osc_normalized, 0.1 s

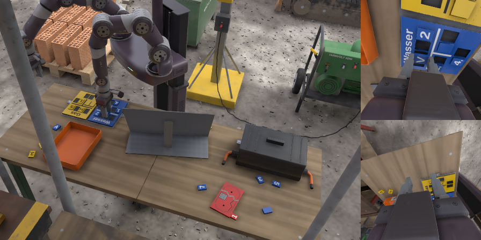R 541 -211 194, -1 0 -100, -85 -53 1, 50. L 305 61 45, 0 0 -100, -82 -58 0, 37. Base. Camera 832 1311 1270, -46 -56 -69, -80 60 5

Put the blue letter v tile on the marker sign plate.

[0.000, 0.000, 0.000, 0.000, 0.000, 0.000, -0.06, 0.001, 0.002, -0.026, 0.000, 0.000, 0.000, 0.45, 0.000, 0.000, 0.000]
